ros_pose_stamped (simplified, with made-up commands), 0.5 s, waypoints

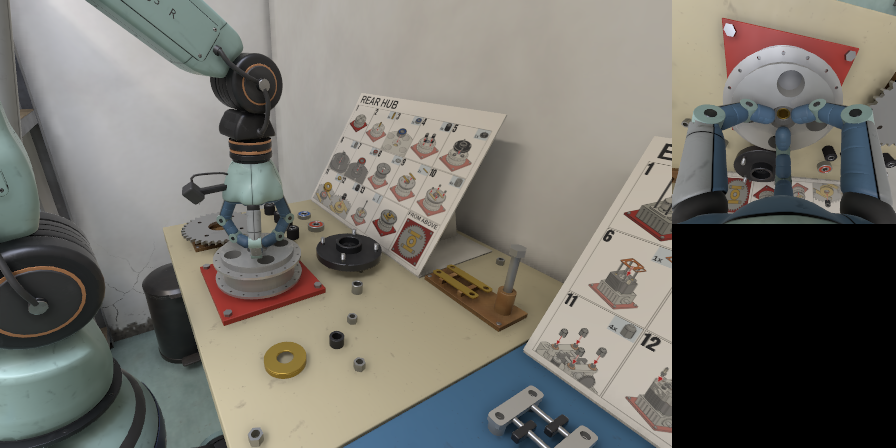R 233 32 63, -2 1 -100, 38 92 0, 20, tips 0 -20 132, 16 8 132, -15 7 132. Base. Camera 66 -462 345, 49 76 -42, 84 -54 1
pose: {position: {x: 0.2333, y: 0.0317, z: 0.0627}, orientation: {x: -0.194, y: -0.981, z: -0.003, w: 0.011}}
gripper: {position: 0.0200}
thumb: {thumb_x: 0.0000, thumb_y: -0.0195, thumb_z: 0.1316}
index: {index_x: 0.0160, index_y: 0.0083, index_z: 0.1317}
middle: {middle_x: -0.0147, middle_y: 0.0073, middle_z: 0.1315}
base: {forward: 0.0000, left: 0.0000, turn_left: 0.000}

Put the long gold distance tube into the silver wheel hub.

pose: {position: {x: 0.2438, y: 0.0423, z: 0.0805}, orientation: {x: -0.198, y: -0.980, z: -0.004, w: 0.011}}
gripper: {position: 0.0440}
thumb: {thumb_x: 0.0000, thumb_y: -0.0295, thumb_z: 0.1337}
index: {index_x: 0.0251, index_y: 0.0143, index_z: 0.1327}
middle: {middle_x: -0.0271, middle_y: 0.0157, middle_z: 0.1328}
